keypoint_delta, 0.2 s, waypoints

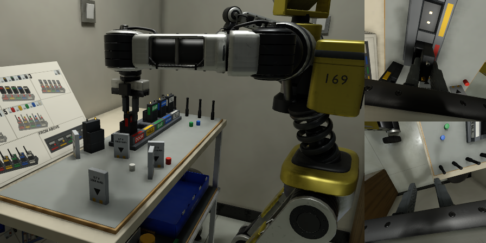R 188 140 1241, 0 100 0, -91 0 41, 36. L -156 271 957, 0 100 -1, 94 -1 -35, 20. Base. Camera 1180, 1 28 96, 100 -4 0

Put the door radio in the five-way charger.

L500500500482500507518500493 B500500500
